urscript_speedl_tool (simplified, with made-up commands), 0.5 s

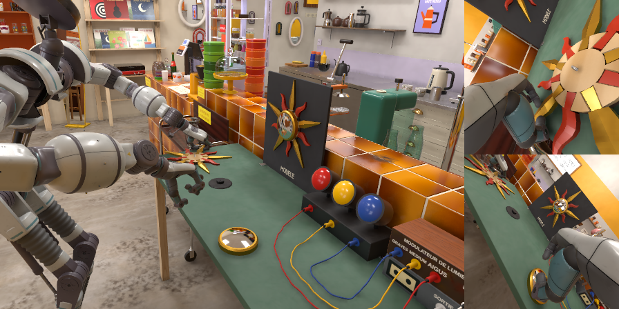R -116 560 985, 37 93 -2, 59 -22 78, 21, tips 24 29 133, 25 87 136, 9 54 93. L -156 703 1800, 15 90 40, -98 9 16, 10, tips 23 -36 133, 26 -78 136, 9 -55 81. Base. Camera 707, 1 38 93, 100 -2 0

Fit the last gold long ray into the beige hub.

right: speedl(in_tool([0.000, 0.000, 0.000, 0.00, 0.00, 0.00]), a=5)
right: rq_move(209)
right: set_thumb([0.000, 0.000, 0.000])
right: set_index([0.000, 0.000, 0.000])
right: set_middle([0.000, 0.000, 0.000])
left: speedl(in_tool([0.000, 0.000, 0.000, 0.00, 0.00, 0.00]), a=5)
left: rq_move(201)
left: set_thumb([0.002, 0.019, 0.002])
left: set_index([-0.002, -0.024, -0.001])
left: set_middle([0.000, 0.001, 0.013])
set_base([0.000, 0.000, 0.000])
